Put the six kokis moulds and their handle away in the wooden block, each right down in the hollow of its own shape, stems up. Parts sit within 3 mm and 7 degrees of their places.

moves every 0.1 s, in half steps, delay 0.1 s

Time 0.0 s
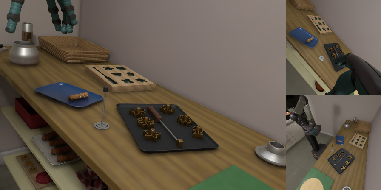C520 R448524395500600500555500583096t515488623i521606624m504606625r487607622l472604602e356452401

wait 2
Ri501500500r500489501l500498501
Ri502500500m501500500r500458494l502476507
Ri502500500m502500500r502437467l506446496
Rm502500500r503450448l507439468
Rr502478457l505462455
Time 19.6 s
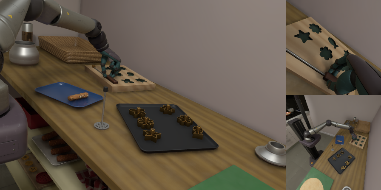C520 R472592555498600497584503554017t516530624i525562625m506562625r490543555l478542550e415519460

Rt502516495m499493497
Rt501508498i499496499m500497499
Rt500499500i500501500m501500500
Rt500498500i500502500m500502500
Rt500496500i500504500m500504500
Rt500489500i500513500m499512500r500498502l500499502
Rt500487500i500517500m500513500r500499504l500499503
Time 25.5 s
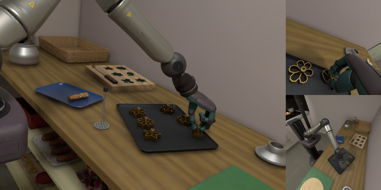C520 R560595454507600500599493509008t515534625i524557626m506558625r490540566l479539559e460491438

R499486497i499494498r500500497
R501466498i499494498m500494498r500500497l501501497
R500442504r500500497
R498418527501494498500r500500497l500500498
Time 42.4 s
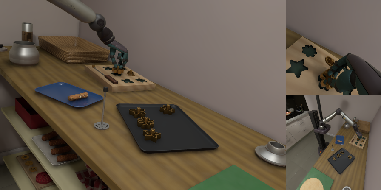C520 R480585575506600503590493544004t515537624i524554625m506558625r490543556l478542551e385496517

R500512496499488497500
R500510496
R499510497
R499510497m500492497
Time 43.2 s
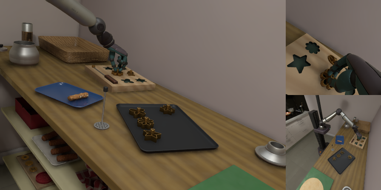C520 R480589575508600503586492550004t515537624i524554625m506558625r490543556l478542551e388496515

R501508498
R501506498
hold
hold
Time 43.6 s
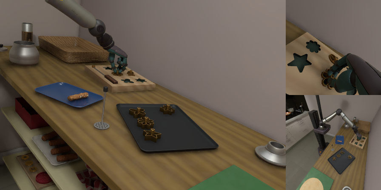C520 R480591575508600503586492550004t515537624i524554625m506558625r490543556l478542551e389497516

R499500497t501507498i499497499m500495497
Rt500502500i500499500m500499500
Rt500498500i500502500m500502500
Rt500497500i500504500m500504500
Rt500493500i500508500m500506500r500499501l500499501
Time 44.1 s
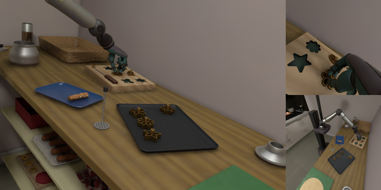C520 R480591575508600503586492550007t515536624i524555625m506559626r490543556l478542551e389497516

R500494496t500484500i501513500m500514500r500498504l500498503
R503474493t500483500i500513500m500510500
R508450484t500484500m500505500r500499507l501498505
R527434457500504500500t500495500i499503500r500499505l501500504
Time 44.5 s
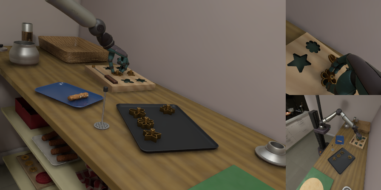C520 R480589574507600503586492550034t515521624i525569625m506572625r490541559l478540554e389497516

R549432424502510501500t500502500r500499504l501500502
R568450396502514501500t500505500r500500502l500500502
R580466383502516501500r500500502
R584484376500518500500l500500502
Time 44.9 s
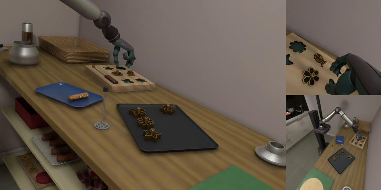C520 R488580563507600503589492545035t515521624i524571625m506571626r490540565l479540557e391490510

R585490374500518500500
R583496374499520502500
R583498374500520500500l500499501
R586498372500520500500e555504463
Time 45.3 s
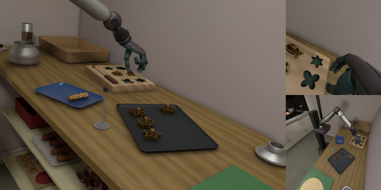C520 R502578543507600502593493535034t515522624i524571625m506571626r490540566l478540559e400486502

R586498372500520500500
R585498374502520501500
R583498374502520501500
R583502374502520501500
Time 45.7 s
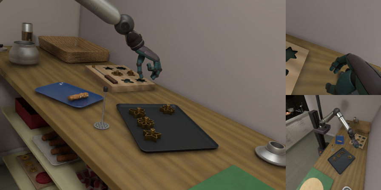C520 R515578525507600501596493526034t515522624i524571625m506571626r490540566l478539560e410487496

R583504374500518500500
R583516375500518500500
R577526384500516500500
R558542411500514500500
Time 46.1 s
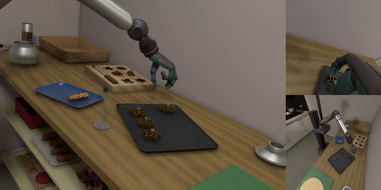C520 R531580502507600501599493514034t515522624i524571625m506571626r490540566l478539560e420490488

R535550443
R515540473
R504522489
hold
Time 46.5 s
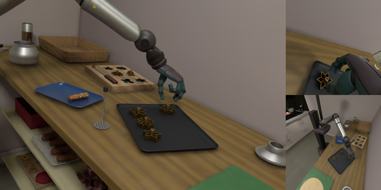C520 R537587493506600501599494510034t515522624i524571625m506571626r490540566l478539560e428496483

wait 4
R497498501
hold
hold
hold
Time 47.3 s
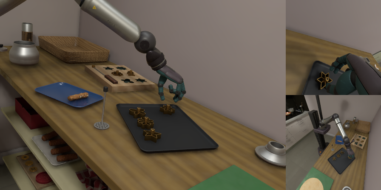C520 R537587493507600501599493510034t515522624i524571625m506571626r490540566l478539560e428496483

R498510499500502500500t500504500i500496500m500494499
R498522499
R498532499t500504500i500496500m500495500
R498534499t500503500i500496500m500496500
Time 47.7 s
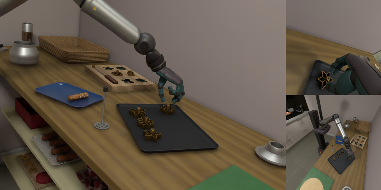C520 R537590493506600501599493509026t516526624i524567625m506566625r490540566l478539560e429497484

R499526497t499503500i500496500m500496500
R499520497t499503500i500496500m500495500
R499512497t500504500i500496500m500496500
Rt500504500i500496500m500495500
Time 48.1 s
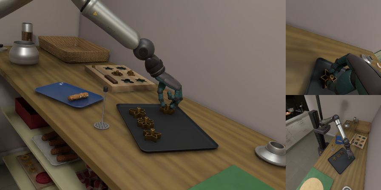C520 R537594493506600501599493509018t515529624i524562625m506561625r490540566l478539560e430500484

R498500499t500504500i500496500m500495500
Rt500504500i500496500m500495500
Rt500504500i500495500m500501500
Rt500499500i500495500
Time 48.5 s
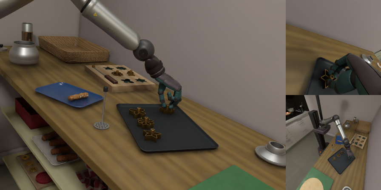C520 R537595493507600501599493509009t515533624i524558625m506556626r490540566l478539560e430500484

R498498499t500501500i500498500m500499500
R498496499t500505499i499499499m500496499l501500499
R498492499t501508498i499499499m500495499r500500497l501501497
R498486499t501506498
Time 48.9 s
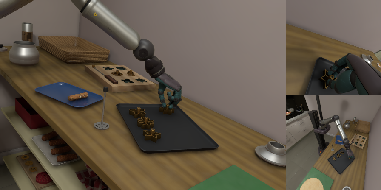C520 R537595493507600501599493509007t515534624i524556625m507556626r490540566l479539559e430500484

R498468499t501506498i499497499r500500497l501500497
R496448505t501507498m499496498r500500497l500500498
R488426525500490500500t500507498l500500498e474468505
R477414553500480500500t500508498i499496499m500496498r500500497l500500498
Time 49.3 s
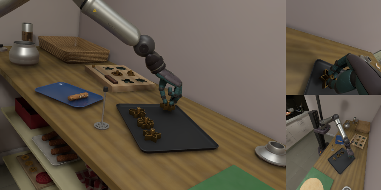C520 R537591493507600501599493509006t515535624i524556625m506556626r490540562l479539556e429498484

R468422584500470500500t500509497i499495498m500496498r500500497l500501498
R457440606500464500500m500495498l500501498
R452462619500458500500t501510497i499495498r500501498l500501498
R451474627500456500500l500501498
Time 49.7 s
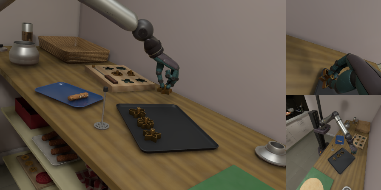C520 R532578507506600502597493525005t515535624i524556625m506555625r490540558l479540553e424491484

R451484627502454501500r499501499
R451492627502454501500
R449496626502454501500r500501499l500501499
R448500628503454499500
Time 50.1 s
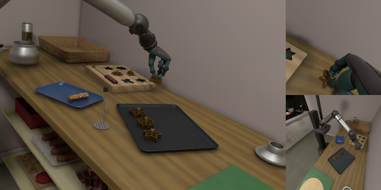C520 R524576528506600503587494549005t515535624i524556625m506555625r490541557l478541551e422489484

R448504628501454498500
R451510627501456498500t500510497r499501499
R452518623500460500500
R453530615502464501500e512552537
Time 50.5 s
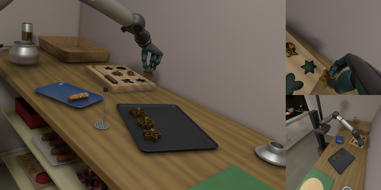C520 R516577549505600505572493569005t515535624i524556625m506555625r490542556l478542551e423492486

R465540585502474501500
R478546552502484501500
R489534522
hold
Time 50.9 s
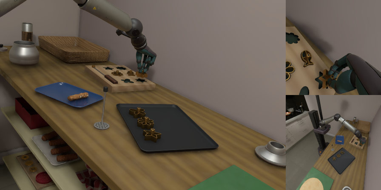C520 R510583563504600505561493579005t515535624i524556625m506555625r489542556l478542551e425500492

R498504499
R499500497
hold
hold
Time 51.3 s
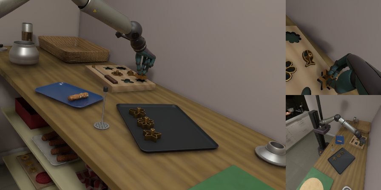C520 R510585564504600506561493579005t515535624i524556625m506555625r489542556l478542551e425501492

R499498497500498500500
hold
R499502497501498498500
R501506498500498496500
R501512498
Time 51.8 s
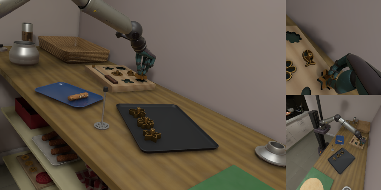C520 R510585564504600506560493580005t515535624i524556625m506555625r489542556l478542551e426501492

R501512498500498496500
R499512497
R499510497
R499510497
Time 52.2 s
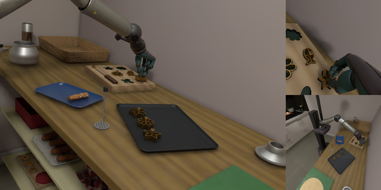C520 R510588564506600506559492580005t515535624i524556625m506555625r489542556l478542551e426502492

R499510497
R499510497
R499508497
R499510497
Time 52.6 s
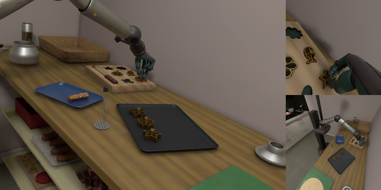C520 R510589564506600506559492580005t515535624i524556625m506555625r489542556l478542551e427503492

R499508497
hold
hold
Rt500509497m500494497r500501500
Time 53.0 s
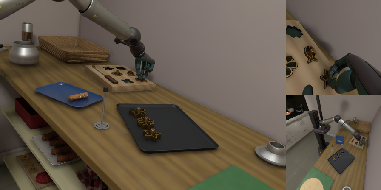C520 R510591564507600506559491580005t515535624i524556625m506555625r489542556l478542551e427504492

hold
Rt500505499i500498499m500497499
Rt500501500i500501500m499500500r500499500
R498498499t500498500i500502500m500502500
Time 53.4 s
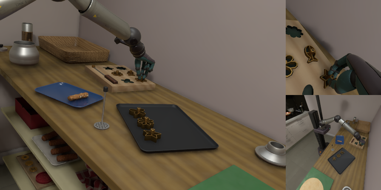C520 R510591564506600506559492580006t515535624i524556625m507555625r490543556l478542551e427504492

Rt500496500i500504500m500504500
Rt500489500i500511500m500513500r500499502l500499501
Rt500484500i500513500m500516499l501497503
R500488496t500484500m500511500r500499506l500498504
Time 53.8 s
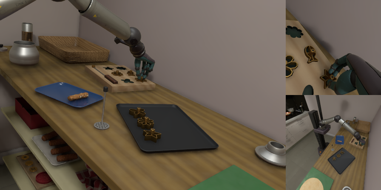C520 R510591564506600506559492580015t515532624i524561625m506561626r490542556l478542551e427504492

R499466491t500486500i500504500m500504500r500499504l501499506
R501446470
R504430439500500500500t500503501m500499500r500500502l501500504
R505438403t500507501r500500502l500500502
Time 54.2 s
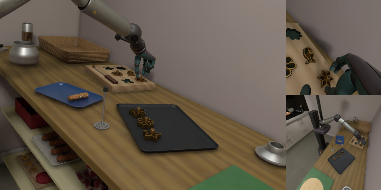C520 R510587563506600506559492580041t515515624i524571625m506572625r490540562l479540557e426501491

R509454377t500507500r500500502
R508472364499500502500t500504500r500500502l500499501
R510486358r500500502
R508494357r500500502
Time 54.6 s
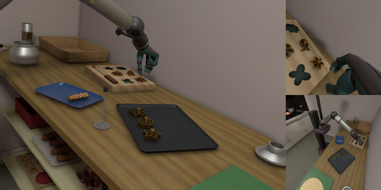C520 R512579542506600505559492580034t515522624i524571625m506571625r490540564l478539559e426490479

R508498357
R508498357e507474417
R508498357
R508498357499502502500
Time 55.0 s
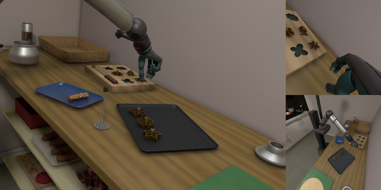C520 R514578519506600505559492580033t515523624i524571625m506571625r490540566l478539560e428484463

R508498357
R510498358
R508498357
R508500357
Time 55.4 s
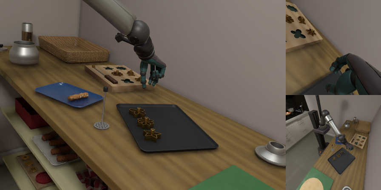C520 R516578496505600505560493580033t515523624i524571625m506571625r490540566l478539560e428481450

R508500357
R508498357499500502500
R508498357
R508500357
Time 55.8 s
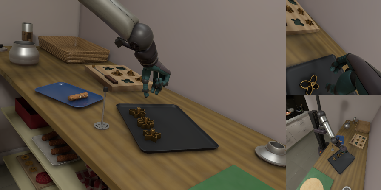C520 R518578473505600505560493580033t515523624i524571625m506571625r490540566l478539560e428481438

R508504357
R508510362
R507522365
R505536388e516536453
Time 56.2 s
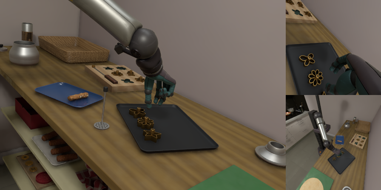C520 R519579453505600505560494580033t515523624i524571625m506571625r490540566l478539560e428484427

R502548422
R499546459
R498530484500500500500
hold
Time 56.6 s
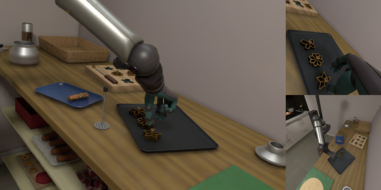C520 R521586438504600505560494580033t515523624i524571625m506571625r490540566l478539560e431489420

hold
R497498501
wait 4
R497496501
hold
hold
R497498501
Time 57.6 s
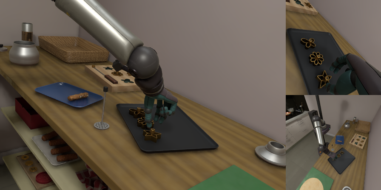C520 R521587437504600505560494580033t515523624i524571625m506571625r490540566l478539560e431490419

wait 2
R497510503502500501500t500505500i500496500m500495500
R496520505
R496532505t500505500i500496500m500495500
R497532503t500504500i500496500m500495500
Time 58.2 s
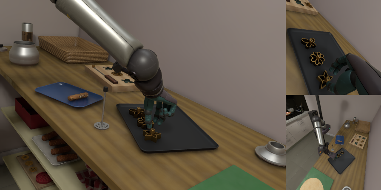C520 R521590438504600505560493580025t515527624i524567625m506567625r490540566l478539560e432491419

R496528500t500504500i500496500m500495500
R496520499t500504500i500496500m500495500
Rt499504500i500495500m500495500
Rt499504500i500496500m500495500
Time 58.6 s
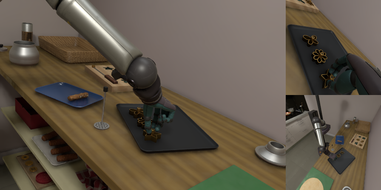C520 R520594438504600506560493580015t516531624i524562625m506561625r490540566l478539560e433494418

R497500501t500504500i500495500m500495500
Rt500505500i500495500m500495500
Rt500500499i500495500m500500499
R497496501t500500499i500495500
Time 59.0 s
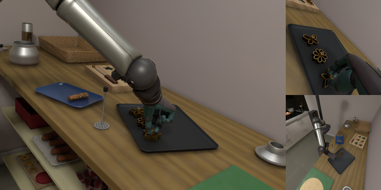C520 R520594438504600506560493580007t515534625i524557626m506557626r490540566l478539560e433494418

R497494501t500505499i499499500m500496499
R498486499t501510498i499499499m500494499r500500498l501501499
R496466500t501512497i499498498m500494498r500500497l501501497
R495444507t501510497
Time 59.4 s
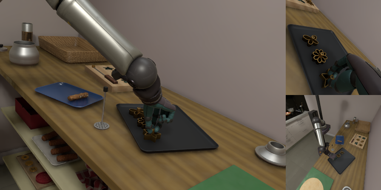C520 R520594438504600506560493580006t515535625i524556626m507556626r490540565l479539559e433494418

R487422534500498500500m499494497r500500497l501500497
R477412564500496500500i499496499r500500497
R464422598500492500500t500510497m499493497l500500498
R458440619500492500500t500511497i499495499r500500497l500500498
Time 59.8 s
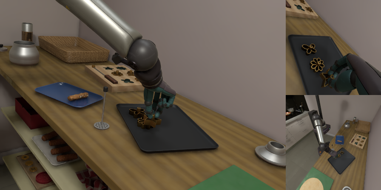C520 R518582444504600506559493581005t516536624i524556625m506556626r490540561l479539555e429487421

R453462632500490500500t500512496i499495498l500500498
R453478638500490500500m500493497r500501497l500501498
R450488639502490501500l500501498
R450492639502490501500r500501498e487476557
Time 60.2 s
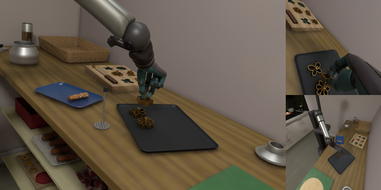C520 R512576462503600506555493583005t515536624i524555625m506556626r490540559l479540553e424479430

R450496639502490501500
R452496640500490500500r500501499l500501499
R452498640500488500500
R452496640500488500500
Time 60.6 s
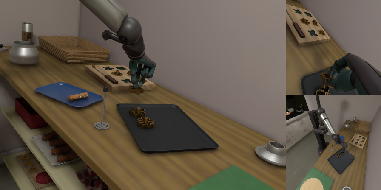C520 R504576488503600506550493587005t515536624i524555625m507556626r490542557l478541551e422475439

R450498639500488500500r499501499
R450498639501490498500
R450498639501490498500
R452498640501488498500
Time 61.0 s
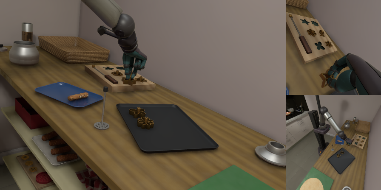C520 R496576511502600506544493590005t515536624i524555625m507556626r490542556l478542551e421474448

R453498638500488500500
R453498638500488500500
R451498638502490501500
R452498640502490501500
